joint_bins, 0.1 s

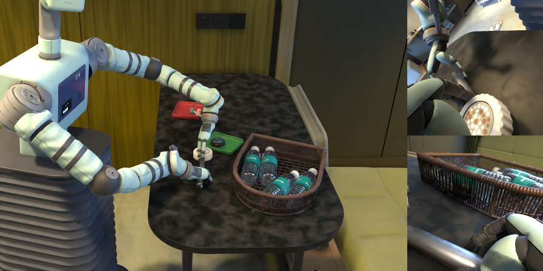R joints 57 13 -70 73 34 -42 98, 493 147 17, -11 56 -82, 98 19 0, 19, tips 13 22 105, 19 54 105, 3 54 105. L joints 37 61 -40 84 125 -78 -53, 465 296 46, 0 0 -100, -6 100 0, 64, tips 13 -4 105, 18 -81 106, 3 -81 105. Torso joints 245. Base. Camera 837 -1365 1041, -19 86 -48, 97 23 3

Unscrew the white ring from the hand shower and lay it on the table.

128 128 128 128 128 128 128 14 128 128 128 128 128 128 128 128 128 120 137 126 147 94 161 174 157 128 128 128 128 128 128 128 128 128 128 128 128 128
